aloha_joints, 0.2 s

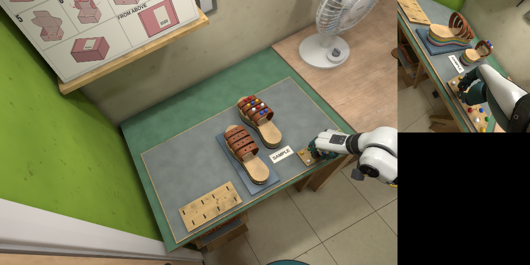R joints -4 47 107 52 -58 -7, 444 -389 60, 6 2 -100, 95 32 6, 5, tips 15 35 124, 24 55 126, 7 56 125, -10 41 61, -21 40 55. Torso joints 451. Base. Camera 338 22 896, 47 -16 -87, -58 -79 -17
[-0.070, 0.812, 1.872, 0.901, -1.006, -0.127, 0.05, 0.015, 0.035, 0.124, 0.024, 0.055, 0.126, 0.007, 0.056, 0.125, -0.010, 0.041, 0.061, -0.021, 0.040, 0.055, 0.451, 0.000, 0.000, 0.000]

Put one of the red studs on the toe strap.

[0.015, 0.817, 1.943, 0.890, -1.132, -0.052, 0.00, 0.015, 0.041, 0.123, 0.024, 0.053, 0.125, 0.006, 0.052, 0.124, -0.010, 0.042, 0.060, -0.021, 0.040, 0.054, 0.451, 0.000, 0.000, 0.000]
